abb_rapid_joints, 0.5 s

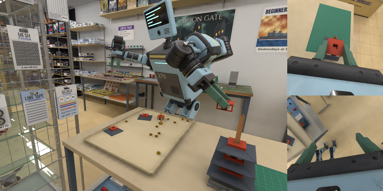R joints 132 60 -77 119 -79 104 -119, 438 -279 314, 17 0 -98, 0 -100 -1, 110. L joints 142 52 -129 59 66 -99 -71, 533 673 266, -24 72 -64, 95 32 0, 41. Torso joints 403. Base. Camera 976 865 386, -58 -78 -25, -81 59 3
T_ROB_R: MoveAbsJ [132.2,59.7,-77.0,119.1,-78.8,103.7,-118.6], vmax, fine, tool0;
T_ROB_R: g_MoveTo 110.0;
T_ROB_L: MoveAbsJ [141.7,51.5,-129.1,58.9,66.0,-99.1,-71.5], vmax, fine, tool0;
T_ROB_L: g_MoveTo 40.8;
Set_torso [402.8];
Set_base [0.0,0.0,0.0];

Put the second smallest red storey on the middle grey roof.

T_ROB_R: MoveAbsJ [132.1,59.7,-77.1,119.1,-78.9,103.6,-118.6], vmax, fine, tool0;
T_ROB_L: MoveAbsJ [138.8,55.0,-126.2,55.1,62.2,-95.3,-75.8], vmax, fine, tool0;
T_ROB_L: g_MoveTo 30.8;
Set_base [0.0,-0.1,0.0];
